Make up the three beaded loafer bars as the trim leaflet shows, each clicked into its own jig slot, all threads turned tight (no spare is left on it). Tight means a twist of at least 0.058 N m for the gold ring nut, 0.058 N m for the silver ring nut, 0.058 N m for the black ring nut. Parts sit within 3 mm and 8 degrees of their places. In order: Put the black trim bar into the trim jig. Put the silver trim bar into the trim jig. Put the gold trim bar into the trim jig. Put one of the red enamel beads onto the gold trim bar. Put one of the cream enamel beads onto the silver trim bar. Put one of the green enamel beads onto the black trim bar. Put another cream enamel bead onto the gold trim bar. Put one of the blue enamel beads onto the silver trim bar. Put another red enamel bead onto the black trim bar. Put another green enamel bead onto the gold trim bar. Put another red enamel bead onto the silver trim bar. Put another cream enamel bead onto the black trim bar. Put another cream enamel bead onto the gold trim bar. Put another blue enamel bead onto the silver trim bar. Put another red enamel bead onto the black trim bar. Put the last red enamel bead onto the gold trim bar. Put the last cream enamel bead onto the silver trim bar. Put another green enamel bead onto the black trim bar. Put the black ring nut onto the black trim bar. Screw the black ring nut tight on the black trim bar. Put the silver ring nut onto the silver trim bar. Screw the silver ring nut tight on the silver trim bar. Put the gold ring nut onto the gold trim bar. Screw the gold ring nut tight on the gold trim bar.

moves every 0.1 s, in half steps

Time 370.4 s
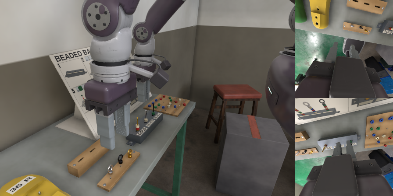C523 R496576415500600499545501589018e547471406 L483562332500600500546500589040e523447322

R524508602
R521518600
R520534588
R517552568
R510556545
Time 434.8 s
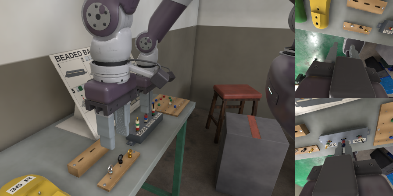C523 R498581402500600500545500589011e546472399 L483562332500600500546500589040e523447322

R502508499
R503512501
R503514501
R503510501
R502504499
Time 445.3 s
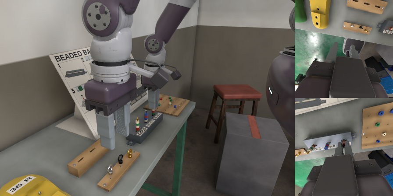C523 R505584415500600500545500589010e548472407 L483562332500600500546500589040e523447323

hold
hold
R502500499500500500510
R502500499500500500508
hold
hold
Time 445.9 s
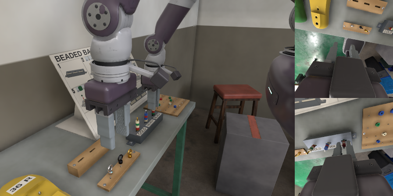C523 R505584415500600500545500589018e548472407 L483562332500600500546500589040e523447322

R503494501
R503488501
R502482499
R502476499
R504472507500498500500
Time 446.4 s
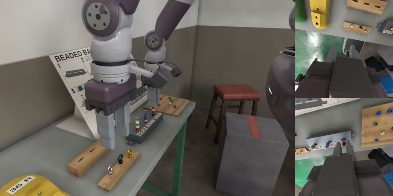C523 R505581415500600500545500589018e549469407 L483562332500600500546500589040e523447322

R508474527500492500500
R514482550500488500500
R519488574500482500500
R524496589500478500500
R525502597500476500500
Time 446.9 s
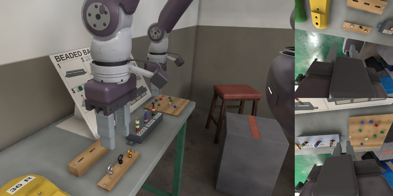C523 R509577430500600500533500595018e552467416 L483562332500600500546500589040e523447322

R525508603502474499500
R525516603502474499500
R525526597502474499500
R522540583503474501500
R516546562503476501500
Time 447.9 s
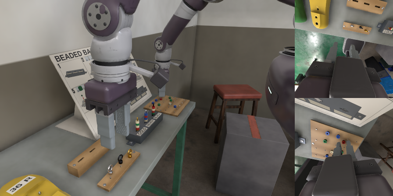C523 R515592461500600500495500600018e554482435 L483562332500600500546500589040e523447322

R502498499
hold
hold
R501512497
R501524497
R499522498
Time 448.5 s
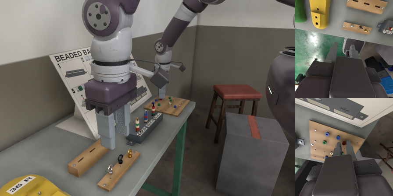C523 R515594461500600500495500600018e554484435 L483562332500600500546500589040e523447322

R500512500
hold
hold
R504498499500500500482
hold
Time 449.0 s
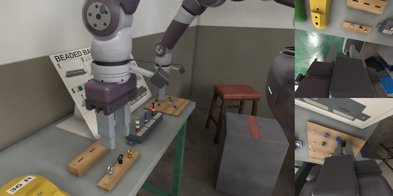C523 R515596461500600500495500600011e553486435 L483562332500600500546500589040e523447322

hold
hold
hold
R502486499
R501472497
R500458494500504500500
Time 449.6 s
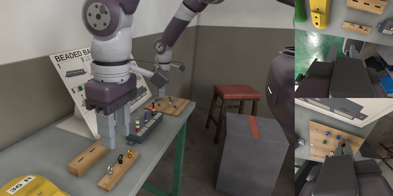C523 R515592461500600500495500600011e554483435 L483562332500600500546500589040e523447322

R498448488500506500500
R492440473500508500500
R485436452499512498500
R479444429497514499500
R473456414498516501500
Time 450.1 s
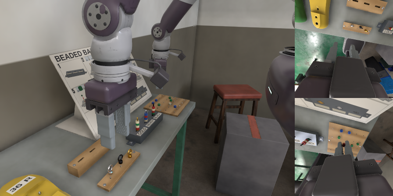C523 R511577448500600501506499600011e555470427 L483562332500600500546500589040e523447323

R470472407498516501500
R468482401498518501500
R468490401498518501500
R468496401497518499500
R468498401498518501500
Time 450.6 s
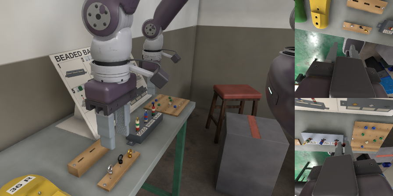C523 R502574422500600500523499597011e551466411 L483562332500600500546500589040e523447323

R468500401498518501500
R468502399498518501500
R467502402498516501500
R471504409498514501500
R475504420499514503500
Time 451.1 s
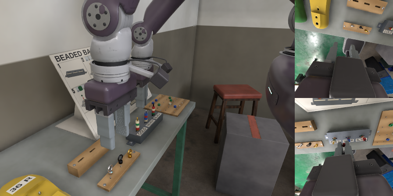C523 R494575396501600500538499593011e546470396 L483562332500600500546500589040e523447323

R482508438499514503500
R489510457498512501500
R493508479498508501500
R498506494
R502502499
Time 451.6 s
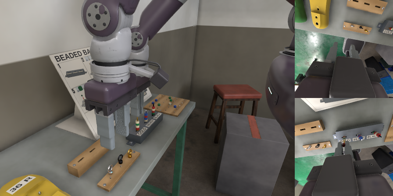C523 R491577388500600500545500589011e544474391 L483562332500600500546500589040e523447323

hold
hold
hold
R503502501
R503506503
R505508503
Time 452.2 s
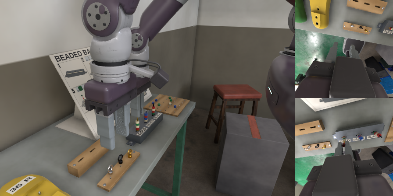C523 R491578388500600500545500589011e544474391 L483562332500600500546500589040e523447322

R504506501
R502506499
R502506499
R503506501
R503504501
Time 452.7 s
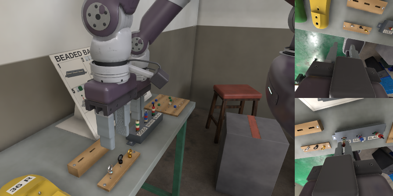C523 R491580388500600500545500589011e543476391 L483562332500600500546500589040e523447322

R503502501
R503502501
R503502501
hold
hold
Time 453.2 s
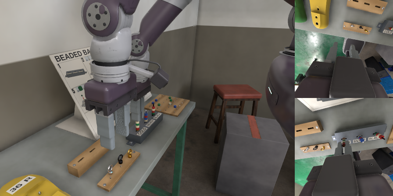C523 R491581388500600500545500589011e543477391 L483562332500600500546500589040e523447322

hold
R502502499
R502506499
R503506501
R503502501
hold
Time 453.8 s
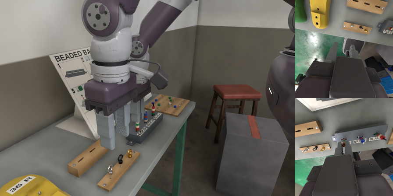C523 R491582388500600500545500589011e543477391 L483562332500600500546500589040e523447322

hold
R503500501500502500510
R503500501500502500507
hold
hold
R503490501
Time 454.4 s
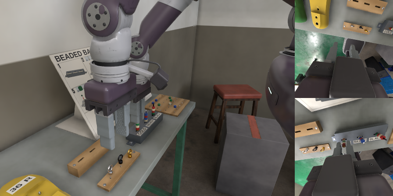C523 R491583388500600500546500589018e542478391 L483562332500600500546500589040e523447322

R503478501
R507468508500498500500
R516468522500494500500
R527474544500492500500
R540486565500490500500
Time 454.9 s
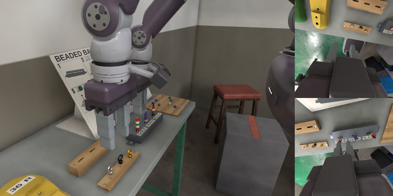C523 R494576393500600500542500591018e545471394 L483562332500600500546500589040e523447323

R549496581500486500500
R551500589502486499500
R555500594502484499500
R557498593502484499500
R555500594502484499500
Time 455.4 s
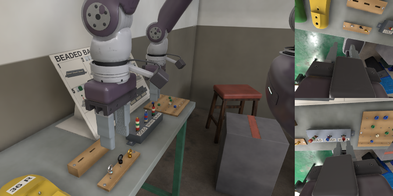C523 R508575417499600500529500596018e552464408 L483562332500600500546500589040e523447322

R555502594501482497500
R553510594501482497500
R552520592502484499500
R546534580502484499500
R540550565502484499500
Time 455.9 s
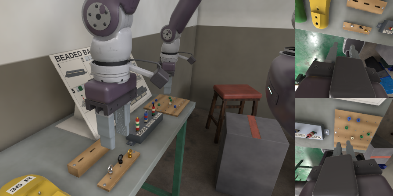C523 R521580442500600499514501599018e557466423 L483562332500600500546500589040e523447322

R527554544502486499500
R515546520502488499500
R507534508502492499500
R503518501503496501500
R500508500503496501500
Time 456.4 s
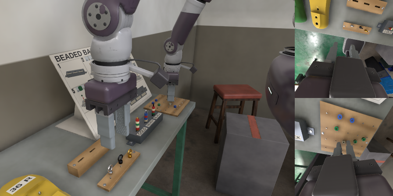C523 R525591448500600500504500600018e556474429 L483562332500600500546500589040e523447322

R502500499500498500500
R502498499
hold
hold
hold
R499512498500490500500
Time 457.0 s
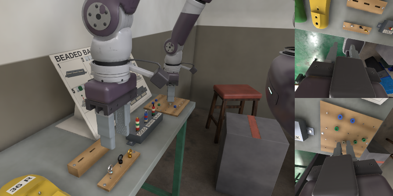C523 R524592448500600500502500600018e556474429 L483562332500600500546500589040e523447322

R499526498500482500500
R501522497500488500500
R502510499
R502504499
hold
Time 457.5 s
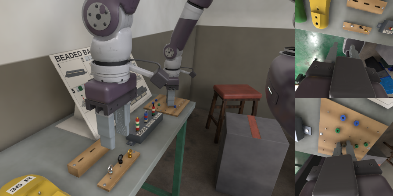C523 R524596448500600500495500600018e555478430 L483562332500600500546500589040e523447322

hold
R502498499501500502482
hold
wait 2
R502496499
R502486499
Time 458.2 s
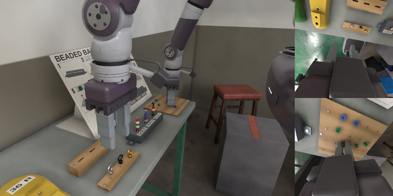C523 R524596448500600500495500600010e555478430 L483562332500600500546500589040e523447322

R502472499
R501458496500504500500
R498448492500510500500
R489438478499514498500
R479432460499516498500
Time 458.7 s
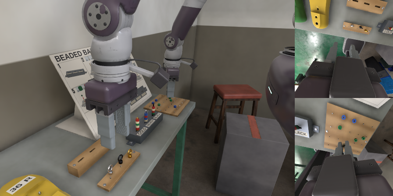C523 R523584446500600500502500600010e557469426 L483562332500600500546500589040e523447322

R469440441500518500500
R459456423498520501500
R451474413498522501500
R450488409498524501500
R449498407498524501500
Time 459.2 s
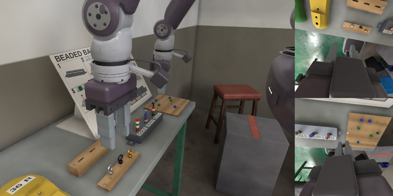C523 R512574425500600501522499598010e554463412 L483562332500600500546500589040e523447323

R450500409498522501500
R454504414498522501500
R459506425498520501500
R469508443499518503500
R480512462499514503500
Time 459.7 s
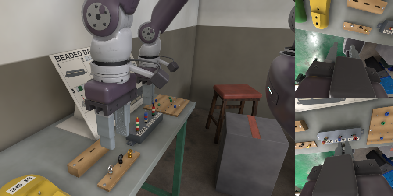C523 R500575404500600501540499592010e548467400 L483562332500600500546500589040e523447323

R490510482498510501500
R498506494498506501500
R502504499
hold
hold
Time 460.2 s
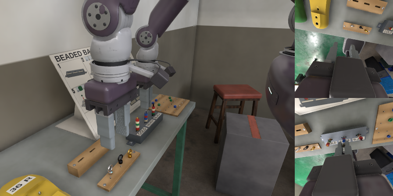C523 R498577402500600500545500589010e547470399 L483562332500600500546500589040e523447322

hold
R503502501
R503506501
R501508502
R500506500
R502506499
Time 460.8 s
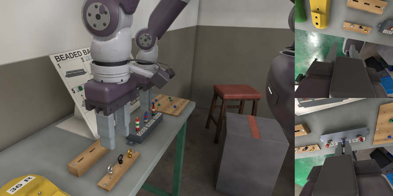C523 R498579402500600500545500589010e546471399 L483562332500600500546500589040e523447322

R502506499
R503504501
R503504501
R503504501
R502504499
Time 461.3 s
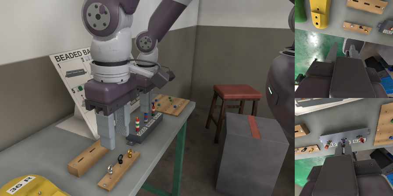C523 R498581402500600500545500589010e546472399 L483562332500600500546500589040e523447322

hold
hold
hold
R503502501
R503506501
R503506501
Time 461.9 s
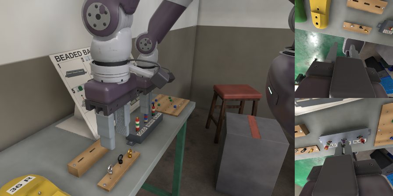C523 R498582402500600500545500589010e545473399 L483562332500600500546500589040e523447322

R502504499
hold
hold
hold
R502498499
hold
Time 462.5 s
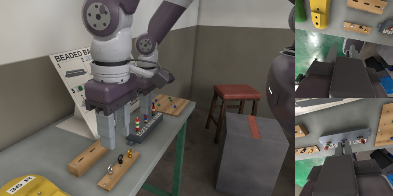C523 R498583402500600500545500589010e545473399 L483562332500600500546500589040e523447323

hold
hold
R503498501500500500510
R503498501500500500508
hold
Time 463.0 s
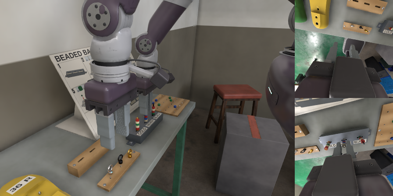C523 R498583402500600500545500589018e545473399 L483562332500600500546500589040e523447322

hold
R502494499
R502482499
R506470505
R510468518
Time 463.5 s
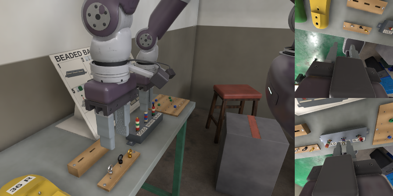C523 R498578402500600500545500589018e546471399 L483562332500600500546500589040e523447322

R513474536
R520486557500498500500
R527496571500496500500
R530498583
R530498587502496499500
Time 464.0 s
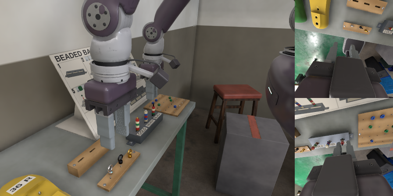C523 R504576420500600500543501590018e550467408 L483562332500600500546500589040e523447322

R531502585502496499500
R531508585502496499500
R530520581
R526534574500496500500
R520548557
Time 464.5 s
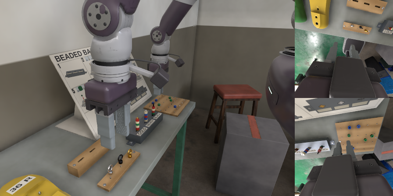C523 R511582442500600499539501592018e553470422 L483562332500600500546500589040e523447322

R514554538502496499500
R508546518
R504532505503498501500
R500516500
R501508497
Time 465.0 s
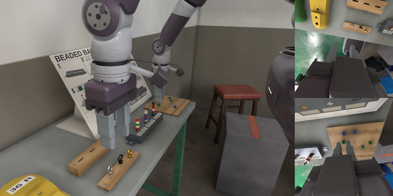C523 R512591445500600500538500593018e551478426 L483562332500600500546500589040e523447322

hold
hold
hold
R502512499
R502524499
R502520499
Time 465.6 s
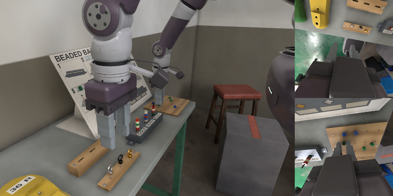C523 R512594445500600500538500593018e550481426 L483562332500600500546500589040e523447322

R502510499
hold
R502500499
hold
hold
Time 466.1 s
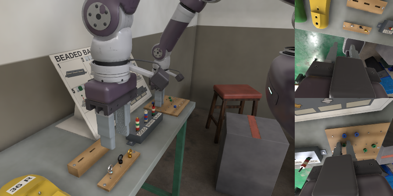C523 R512596445500600500538500593018e550483426 L483562332500600500546500589040e523447322

R502498499500500500482
hold
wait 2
R502496499
R502486499
R502472499
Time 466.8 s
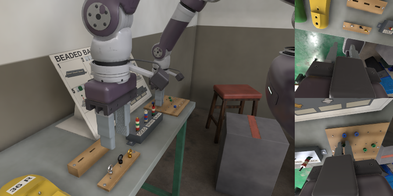C523 R512595445500600500538500593011e550482426 L483562332500600500546500589040e523447322

R501458497
R499446492500502500500
R497434476499504498500
R492428456499504498500
R484442430500504500500
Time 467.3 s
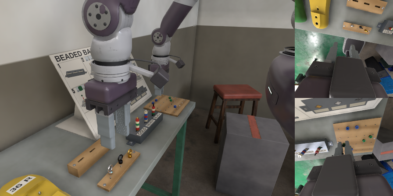C523 R511580440500600501540499592011e553469421 L483562332500600500546500589040e523447322

R480462410498504501500
R479482406497506499500
R481498414497506499500
R485506433498504501500
R490508455
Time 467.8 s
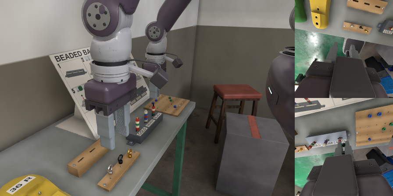C523 R506576418500600501544499590011e551466408 L483562332500600500546500589040e523447323

R497508476498502501500
R500506494
R502504499
hold
hold
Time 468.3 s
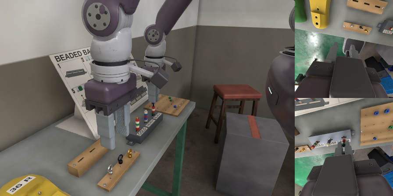C523 R505577415500600500545500589011e550467407 L483562332500600500546500589040e523447322

hold
R504500499
R504504499
R504508499
R502508499
R503506501
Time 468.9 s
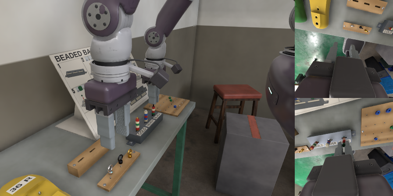C523 R505579415500600500545500589011e549468406 L483562332500600500546500589040e523447322

R503506501
R502506499
R502504499
R503504501
R503504501
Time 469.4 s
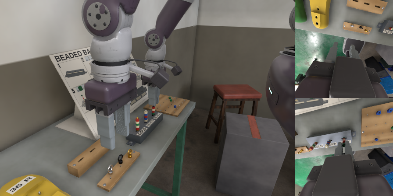C523 R505580415500600500545500589011e549469407 L483562332500600500546500589040e523447322

hold
hold
R503500501
R503494501
hold
hold
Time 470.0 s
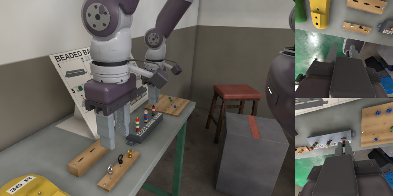C523 R505580415500600500545500589011e549469407 L483562332500600500546500589040e523447323

R504500499
R502504499
R502506499
R503504501
hold
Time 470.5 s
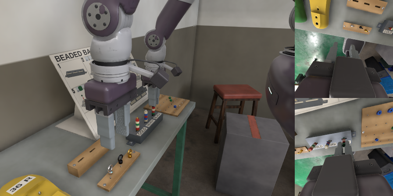C523 R505581415500600500545500589011e549469407 L483562332500600500546500589040e523447322

hold
R502498499
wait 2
R502502499
R503506501
R503506501
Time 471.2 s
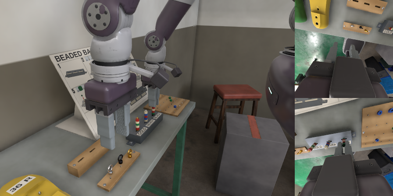C523 R505582415500600500545500589011e548470407 L483562332500600500546500589040e523447322

R502504499
hold
hold
hold
R504500501500500500529 L502498499500500500480
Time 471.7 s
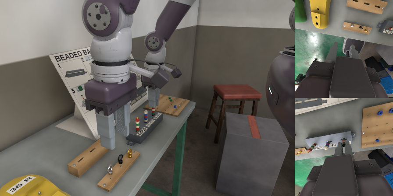C523 R505583415500600500545500589011e548471407 L483562332500600500546500589040e523447323

hold
hold
L503498501
L503498501501498502500
R502486499 L501500510501484502500
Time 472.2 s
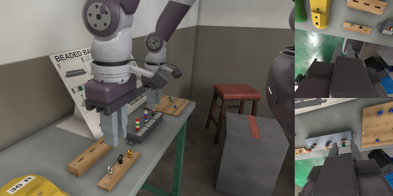C523 R505583415500600500545500589040e548471407 L483562332499600500543500590020e523447322

R502470499 L501504523500468500500
R503456503 L501510537500452500500
R507448508 L503516547502440499500
R517438522 L501526556502430499500
R529430537 L499538561502424499500
